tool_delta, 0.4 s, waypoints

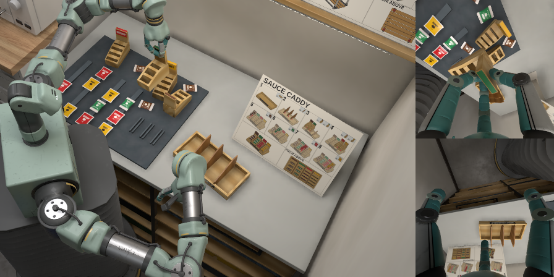R 46 1337 618, 0 100 0, -31 0 95, 142, tips 0 -82 147, 71 41 147, -71 41 147. L -68 1303 1212, 10 99 -7, 60 0 80, 5, tips 0 17 146, 5 -5 145, -6 -5 145. Base. Camera 1575, 7 84 54, 100 -9 0

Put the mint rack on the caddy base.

R500499500500500500500 L325456521500492504508t500475486i483518484m518519483 B500500500
